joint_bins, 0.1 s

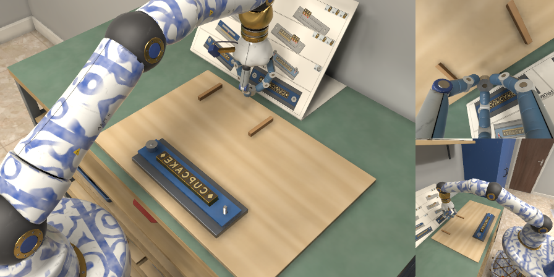R joints -18 57 -8 48 7 75 -18, 663 163 76, 0 1 -100, 86 50 1, 21, tips 0 -18 146, 16 9 146, -17 10 146. Torso joints 521. Base. Camera 103 -476 778, 39 58 -72, 82 -58 -2

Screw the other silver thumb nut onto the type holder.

130 119 130 144 125 121 113 12 128 128 128 128 128 128 128 128 128 128 128 128 128
